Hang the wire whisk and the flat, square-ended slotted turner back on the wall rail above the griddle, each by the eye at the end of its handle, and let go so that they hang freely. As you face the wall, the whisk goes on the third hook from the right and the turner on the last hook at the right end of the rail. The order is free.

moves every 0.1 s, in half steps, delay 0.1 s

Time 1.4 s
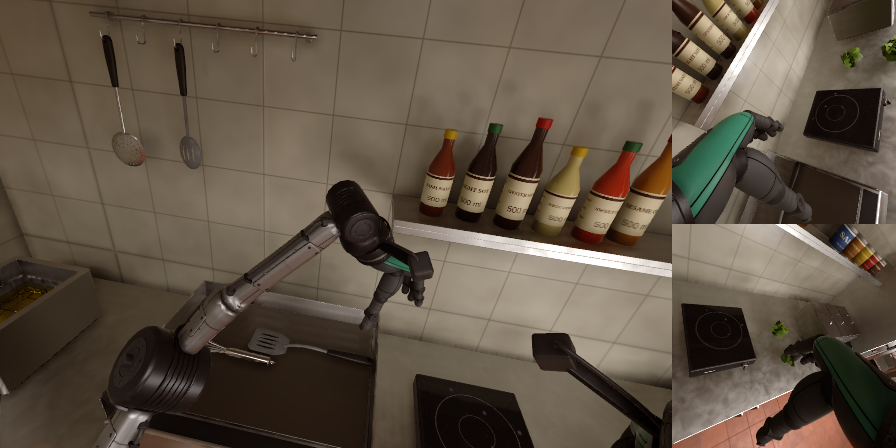C527 R580591289500600500581500559096t515488623i521606624m504606625r487607622l472604602e535596214 L534590349500600501419501441096t515512623i521394624m504394625r487393622l472396602e453599321

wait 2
Li501500500r500511501l500502501
Li502500500m501500500r500542494l502524507
Li502500500m502500500r502564467l506554496
Lr503551448l507561468
Ll504538454
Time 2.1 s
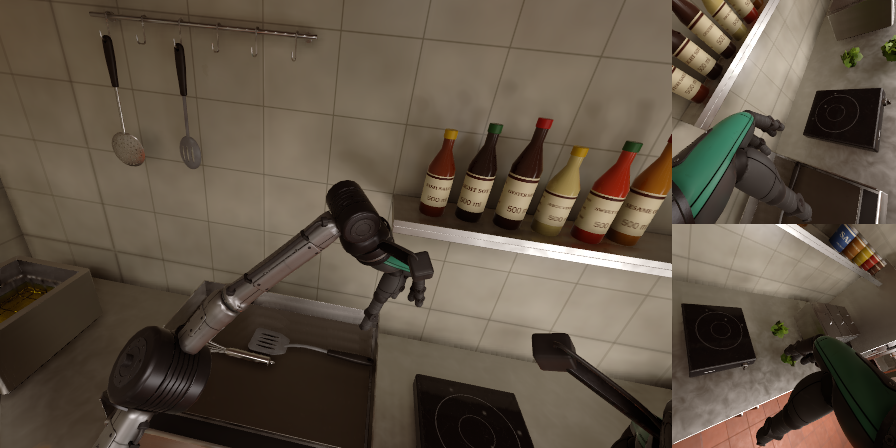C527 R580591289500600500581500559096t515488623i521606624m504606625r487607622l472604602e535596214 L534590349500600501419501441096t515512623i523395624m505394625r488437614l474423609e453599321

Ll502511463
Ll500500483
Li501502501r500500495l501500494
L487506506500498498500t500494501i501509501m500506500l500500498
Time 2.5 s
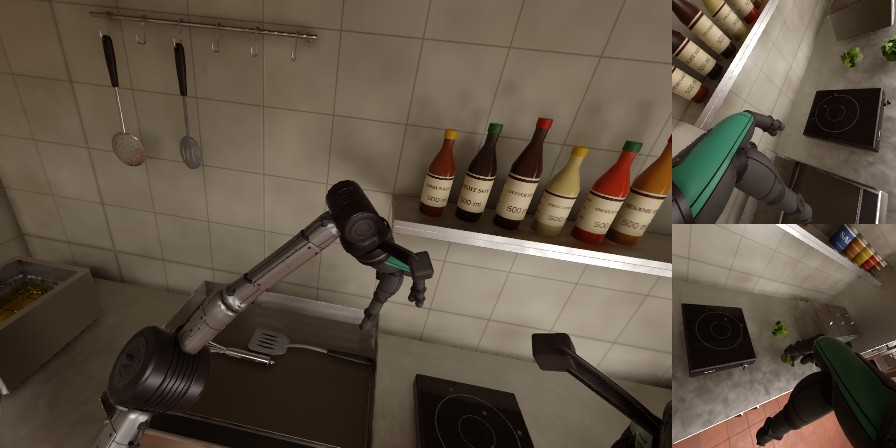C527 R580591289500600500581500559096t515488623i521606624m504606625r487607622l472604602e535596214 L534590349500600501419501441096t515512623i523394624m506394625r490460571l479461562e453599321

L467516515498494498500t500489501i500514501m500512500
L443528528495488495500t500489501i500512500m500512500
L424538537493484491500t500488500i500510500m500512500
L415544542494482489500t500487500i500511500m500512500
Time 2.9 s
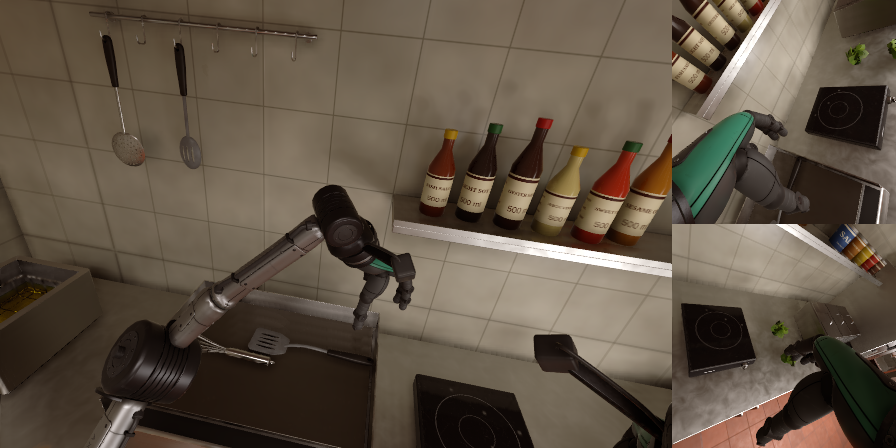C527 R580591289500600500581500559096t515488623i521606624m504606625r487607622l472604602e535596214 L528593352502600500422501438081t515502624i524408626m506404625r490460566l479461560e445602327

R498498500 L413544542493480491500t500487500i500512500m500512500
L415546540491478491500t500487500i500511500m500512500e409546529
L417548540492476489500t500499500i500501500m500501500
L417548540492476489500t501487499i499506499m500506499r500499498l500500499
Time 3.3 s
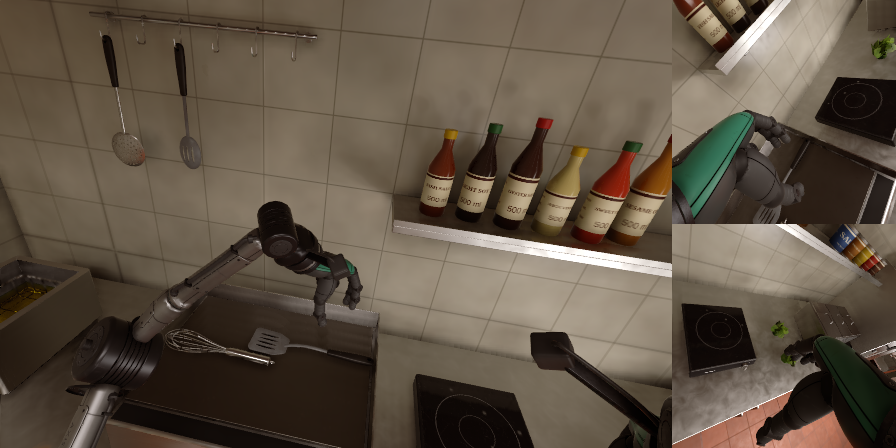C527 R580591289500600499581500559096t515488623i521606624m504606625r487607622l472604602e535596214 L510603361511599496432504426052t515487624i524421626m506419625r490460566l479461560e425613337

L415550540492476489500t500499500i500503500m500503500r500499500l501500500
L415552540492476489500t500496500m500505500
L417552540492474489500t500492499i500504500m500504500r499500500
L419554539492474489500t501476494i499512497m500511497r500500497l500500498
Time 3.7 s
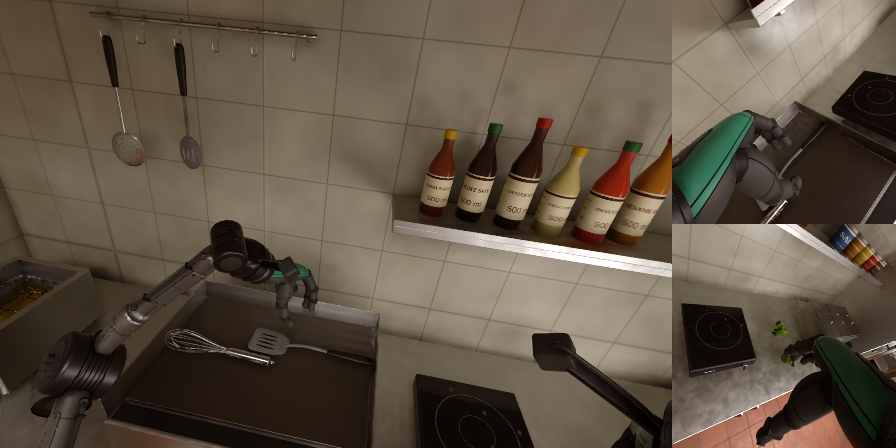C527 R580591289500600499581500559096t515488623i521606624m504606625r487607622l472604602e535596214 L492614370522597493448506415042t515482624i524426625m506424625r490459566l479461559e406626339

L422556537492476489500t500496499i500502499m500503499r500501500l499500500
L424558537492476489500t499508502i501495501m501498501r500500501l500500501
L424562537492476489500t499515503i501492502
L426566535491478491500m500497501
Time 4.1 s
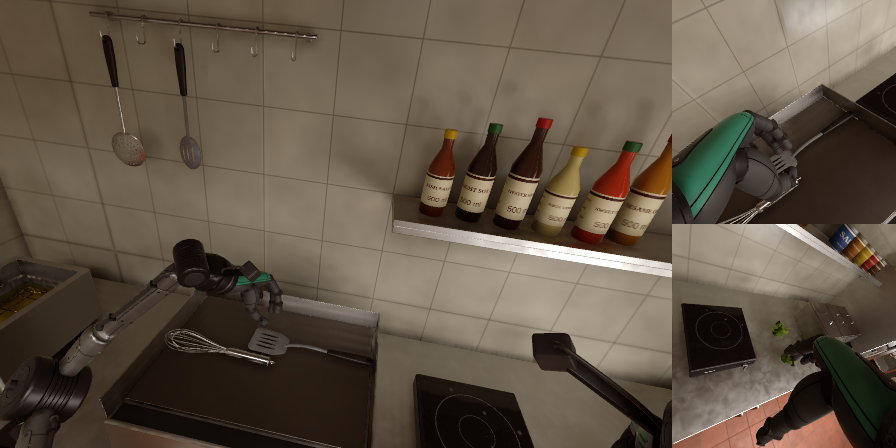C527 R580591289500600500581500559096t515488623i521606624m504606625r487607622l472604602e535596214 L476626378532594492465504406029t515473623i523429625m506429624r490460566l478461559e391638335

L429568532493480491500
L435572531493480491500e450550456
L439578527495482491500e456550457
L452578521497488493500
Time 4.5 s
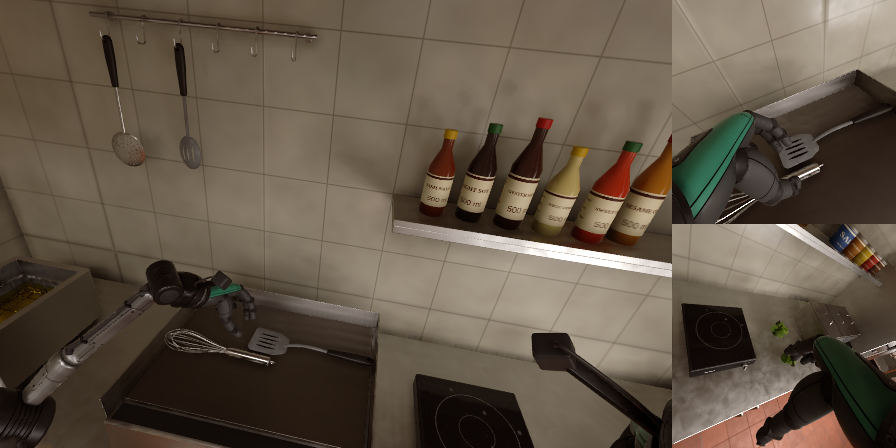C527 R580591289500600500581500559096t515488623i521606624m504606625r487607622l472604602e535596214 L461641386541591493481501402040t515481624i524426626m506426625r490460566l479461560e378649327

L465572515
L480558509
L491544505
L496526501
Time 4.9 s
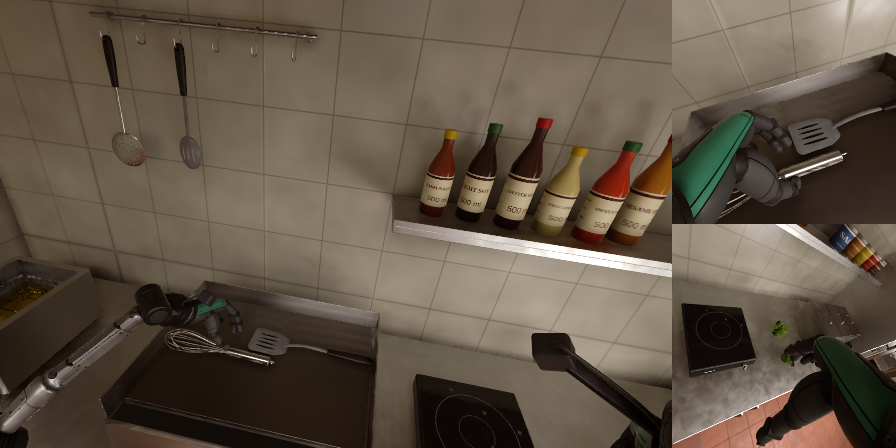C527 R580591289500600500581500559096t515488623i521606624m504606625r487607622l472604602e535596214 L453656389544590494486500401040t515481624i524426626m506426625r490460566l479461560e372656319

L498510500
hold
hold
L500520500t500496500i500504500m500503500
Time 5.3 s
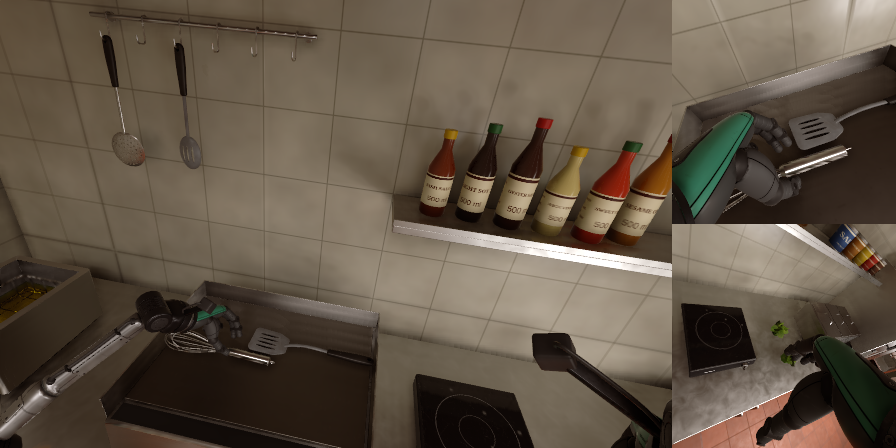C527 R580591289500600500581500559096t515488623i521606624m504606625r487607622l472604602e535596214 L452660390544590494486500401040t515481624i524426626m506426625r490460566l479461560e371657317

L502538500t500495500i500506500m500505500
L500538500498500500500i500506500e495512491
L500528498t500496500i500506500m500505500
L500514500t500496500i500506500m500505500
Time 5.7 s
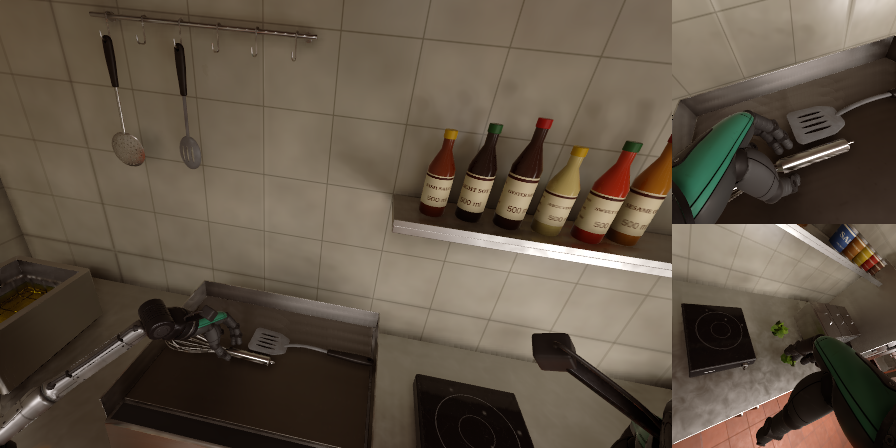C527 R580591289500600500581500559096t515488623i521606624m504606625r487607622l472604602e535596214 L453666390543590493486500401031t515477624i524431626m506430625r490460566l479461560e370658316

Li500506500m500505500
Lt500496500i500506500m500505500
Lt500496500i500506500m500505500
Lt500496500i500507499m500505500
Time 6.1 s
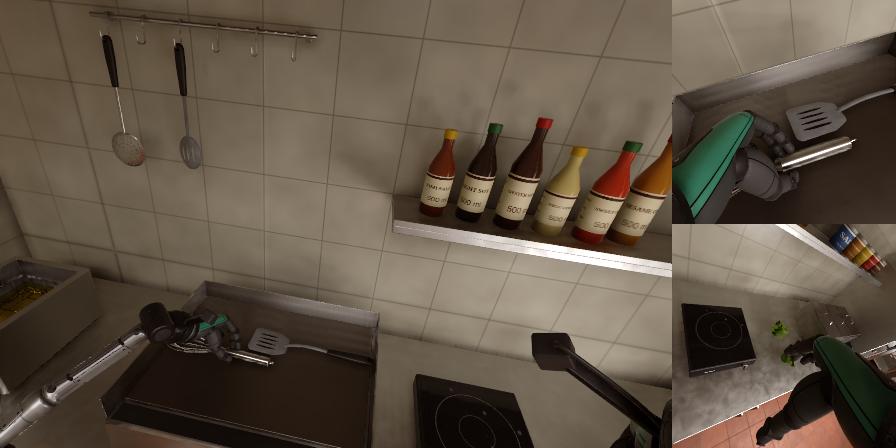C527 R580591289500600499581500559096t515488623i521606624m504606625r487607622l472604602e535596214 L453668390544590493486499401021t515473624i524438626m506436625r490460566l479461560e369659315

Lt500499500m500505500
Lt500496499i499503499m500501499
Lt501489497i498505498m500503498r500500498l500500498
Lt502482495i498507498m500505497r500500497l501500497
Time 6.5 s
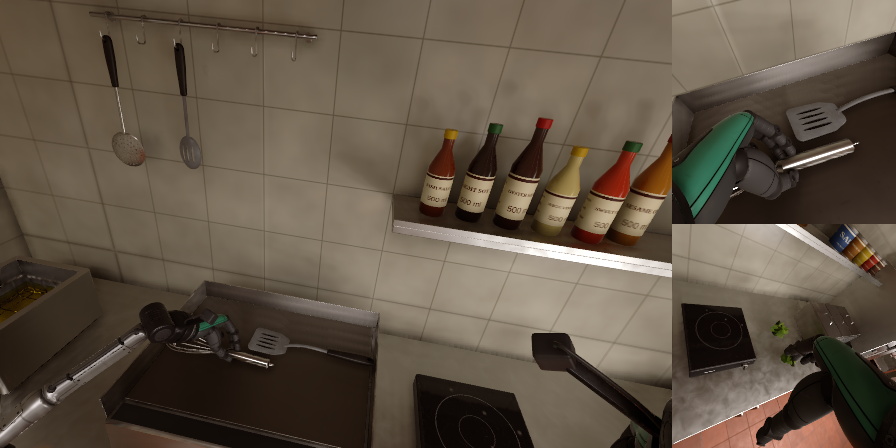C527 R580591289500600499581500559096t515488623i521606624m504606625r487607622l472604602e535596214 L453668390544590493486500401017t515473625i524442626m506440626r490460566l479461560e369659315

Lt502482495i498508497m500507497
Li498510497m500508497r500500497l501499497
Lr500500497
Ll500500498
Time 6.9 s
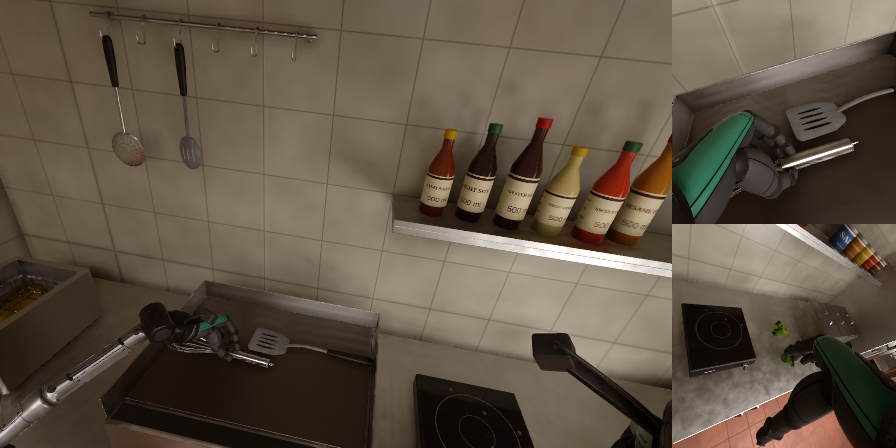C527 R580591289500600500581500559096t515488623i521606624m504606625r487607622l472604602e535596214 L453668390544590493486499401015t515470624i523441626m506439625r490460563l479461557e369659315

Lr500500497l500500498
hold
Lt502483495r500499497l500499498
R498498500
R498492498e498492498 L498492500r500499498l500499498e494482497
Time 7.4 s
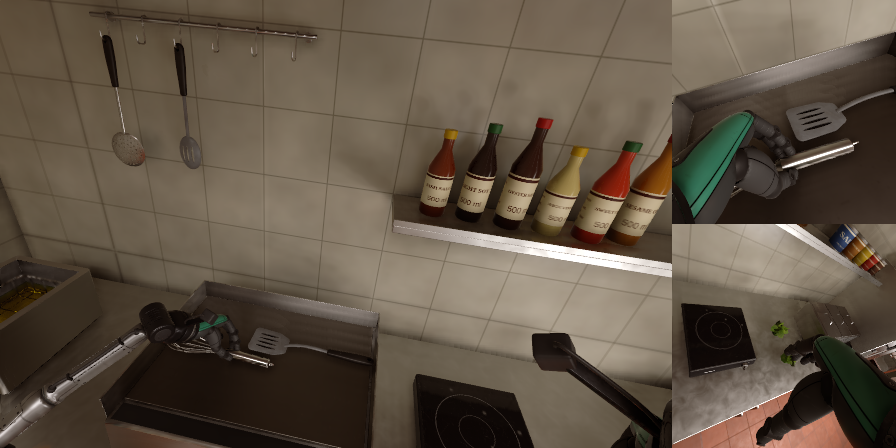C527 R580591289500600500581500559096t515488623i521606624m504606625r487607622l472604602e535596214 L453668390544590493486499401014t515470624i523442626m507440625r490459559l479460553e369659315

R496480497e494482497 L498482498e487456494
R496468497e490470501 L498468498e485436492
R496460497e483462506 L496460497r500499499l500499499e485426494
R498452498e474454510 L498450500502498500500e487422494
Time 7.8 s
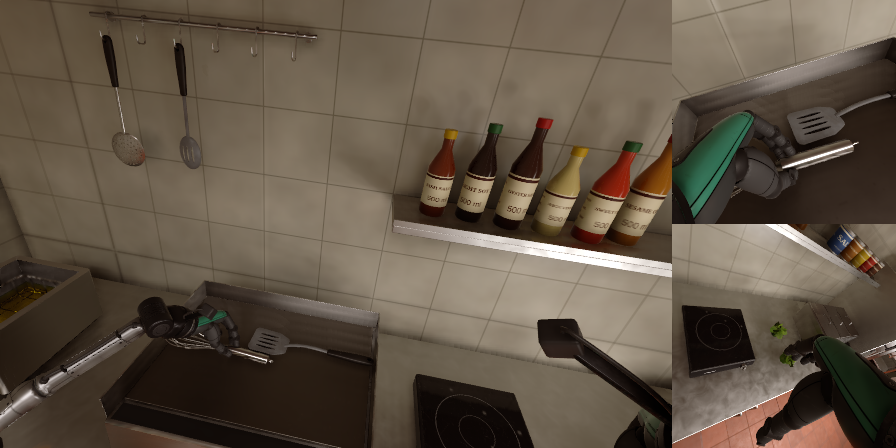C527 R580586288500600500581500559096t515488623i521606624m504606625r487607622l472604602e533592214 L452663390544590493486500401014t515470624i523442626m507440625r490459557l478459552e367651314

R500446500500500498500e455450528 L500444500e490422497
R502446502e434454547 L500444500r499499499e492428499
R500450502e453458531 L500450500e494434499
R498452500e481456505 L500454500e494436497
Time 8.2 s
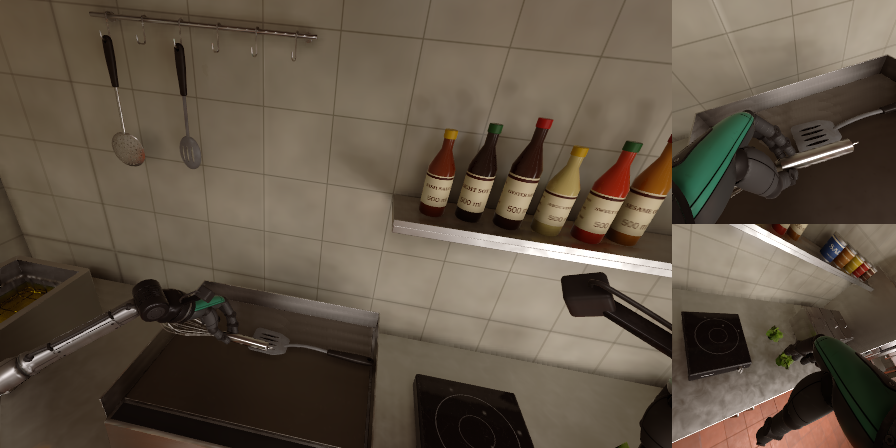C527 R579575288501600500581499559096t515488623i521606624m504606625r487607622l472604602e523582221 L452651390544590494486500401014t515470624i523442626m507440625r490458556l478458551e365635314

R497444493500500500500e491452493 L500454498e494438497
R493438491500500498500e489448492 L500454498e496440499
R491436493500500498500e489448492 L500454500e496440499
R489438494e489450492 L500456500e496440499
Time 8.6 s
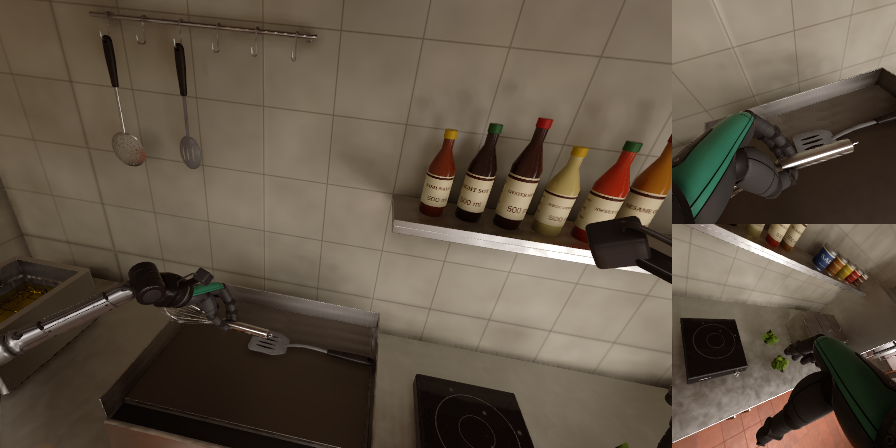C527 R578563286503600501581497559096t515488623i521606624m504606625r487607622l472604602e520572220 L452642390544590494486500401014t515470624i523442626m507440625r490457556l478458551e364621314

R489436494500500500500e489448492 L500454502e496440499
R491438495500500500500e491448493 L500456500e498440500
R493438495500500500500e493450493 L500454500e498440500
R495442495500500500500e493450495 L500454498e498442500
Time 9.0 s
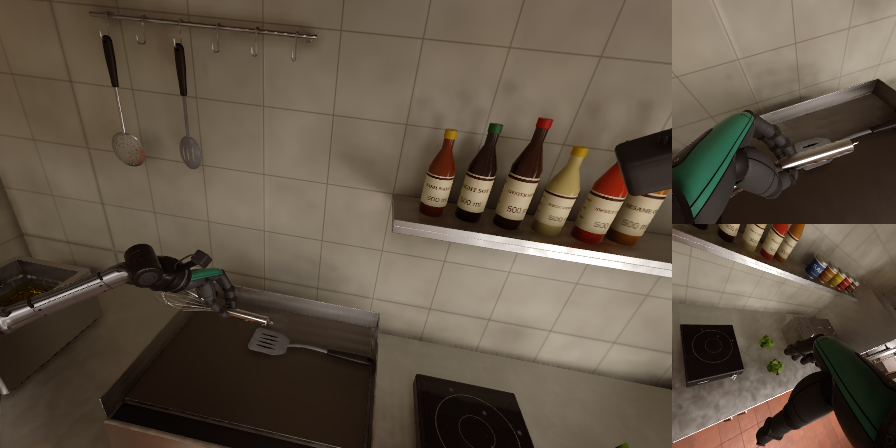C527 R575549285504600503581495559096t515488623i521606624m504606625r487607622l472604602e518560219 L452632390544590494486500401014t515470624i523442626m507440625r490457556l478458551e364608313

R497442495e493450495 L500454498e498440500
R496442497e495452495 L502454500e500438500
R496444499498500500500e496452497 L500456502e500438500
R498452500e496454499 L500460500e500438498
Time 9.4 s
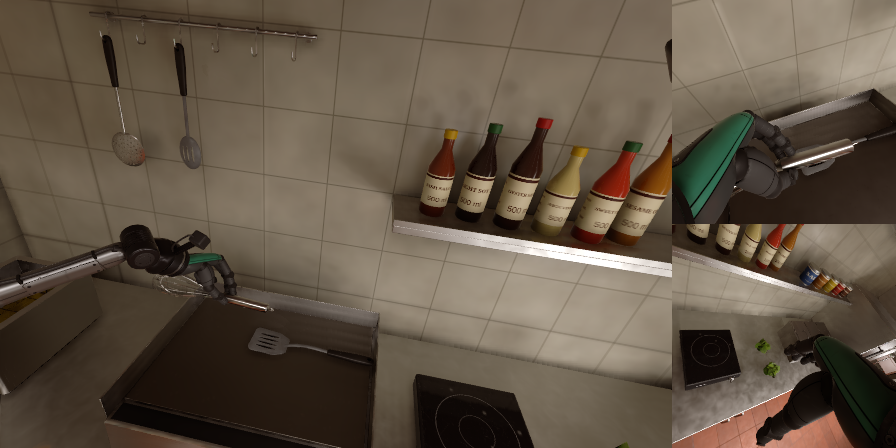C527 R574537284505600504581494559096t515488623i521606624m504606625r487607622l472604602e516549218 L453622390544590494486500401014t515470624i523442626m507440625r490457556l478458551e363595313

R500464500e495460505 L500468500e498440498
R502478500e497474506 L500480498e500454498
R502490500 L500490500e500472498
L500498500
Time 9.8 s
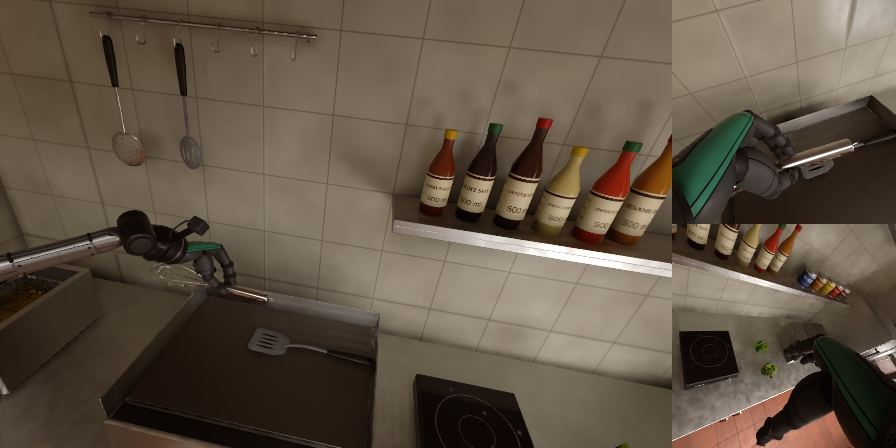C527 R574530284505600503581495559096t515488623i521606624m504606625r487607622l472604602e515540218 L453616390544590494486500401014t515470624i523442626m507440625r490457556l478458551e363583313

L500496500500500500500
hold
hold
L498466500502498500500
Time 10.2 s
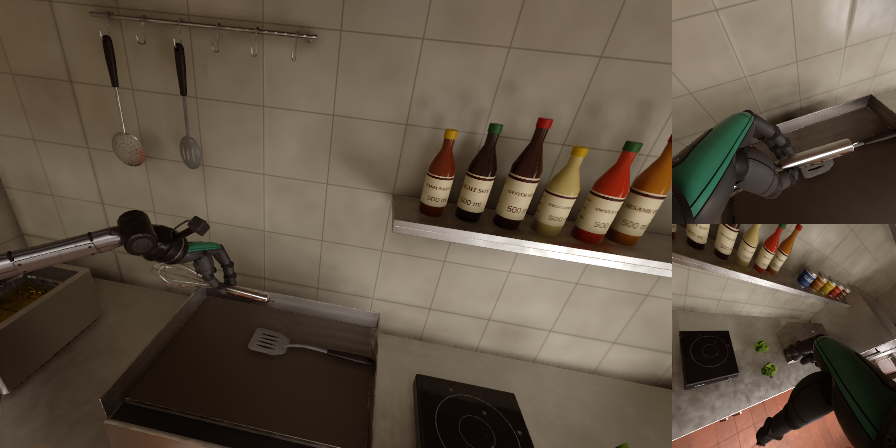C527 R574531284505600503581495559096t515488623i521606624m504606625r487607622l472604602e515541219 L453617390544590494486500401014t515470624i523442626m507440625r490457556l478458551e363582312

L498432502506494501500
L491400505516486500500
L483380508524480500500
L474370512530474500500
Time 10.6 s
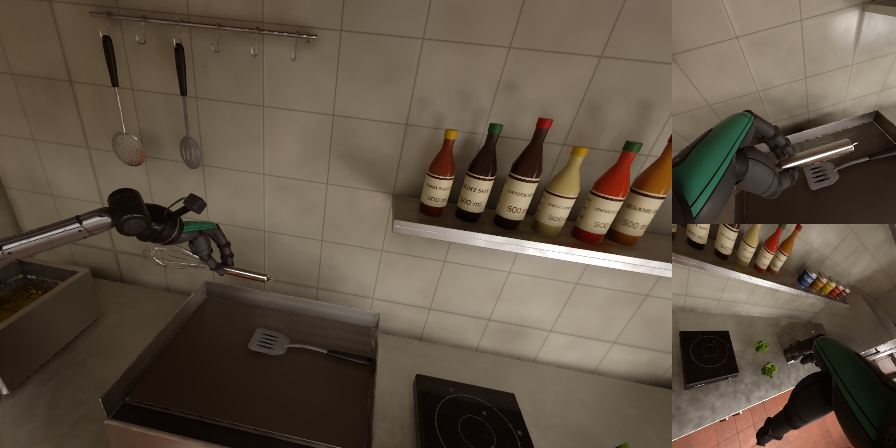C527 R574531284505600503581495559096t515488623i521606624m504606625r487607622l472604602e515541218 L451601391544590504494508401014t515470624i523442626m507440625r490457556l478458551e363582312

L469372520534472501500
L464378525535470499500
L461382531536470499500i499509497m499507497
L458384536538468500500e521508523
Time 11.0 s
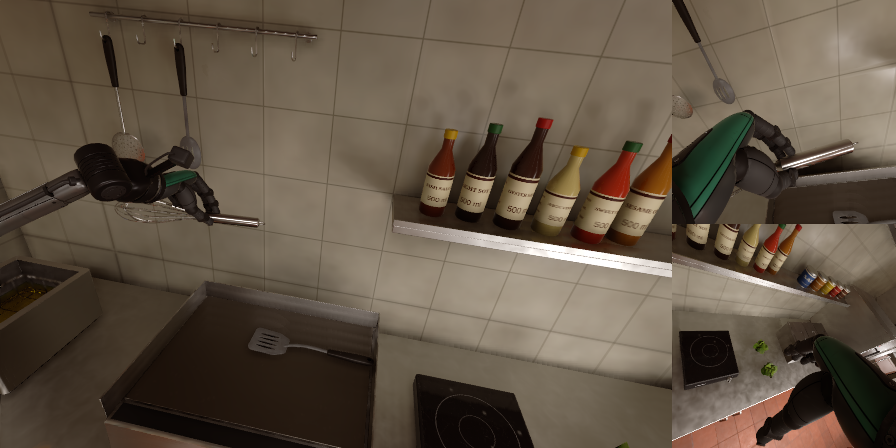C527 R574530284505600503581495559096t515488623i521606624m504606625r487607622l472604602e515541218 L443574397540585535515532406014t515470624i523442626m507440625r490457556l478458551e364581313

L454386540540466500500
L453390544541466498500
L452394548540466500500
L450396553540466500500
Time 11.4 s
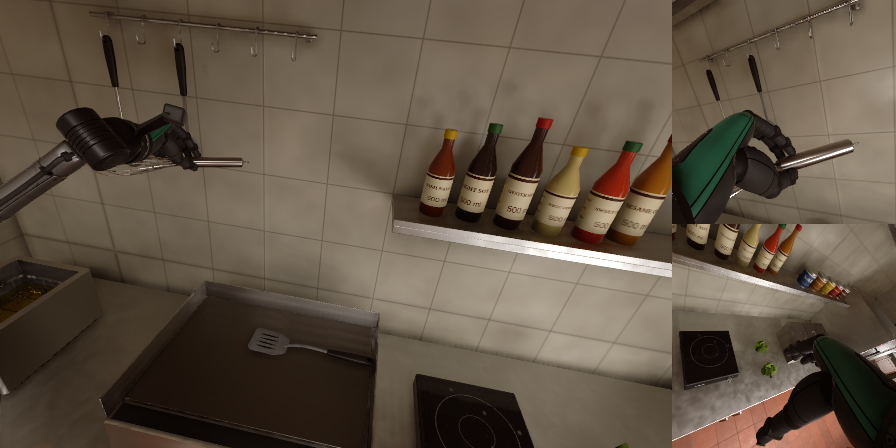C527 R574530284505600503581495559096t515488623i521606624m504606625r487607622l472604602e516540218 L432549407528570566536556425014t515470624i524442626m506440625r490457556l478458551e369582319

L449398559540466500500
L450404565538466500500
L451408570538468500500
L452410578536470499500
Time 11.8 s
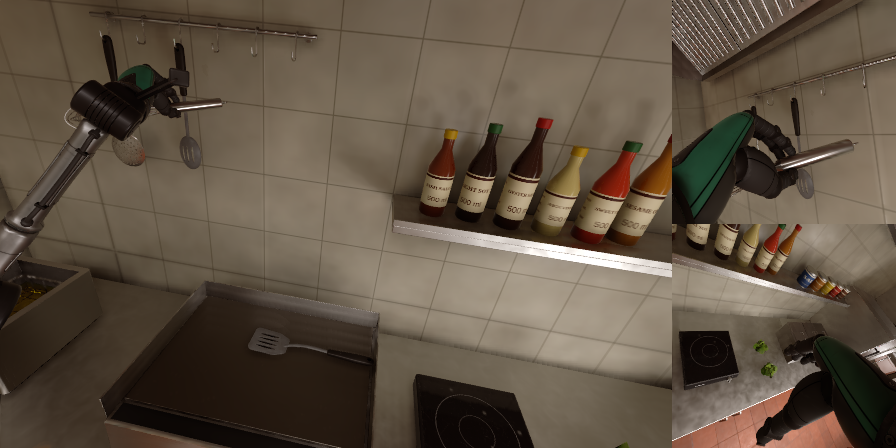C527 R574530284505600503581494559096t515488623i521606624m504606625r487607622l472604602e516540218 L420527420509549587552572454014t515470624i524442626m506440625r490457556l478458551e384588330

L457414583535472499500
L470430578528476500500e590462519
L483444570524480502500
L491460557516488502500
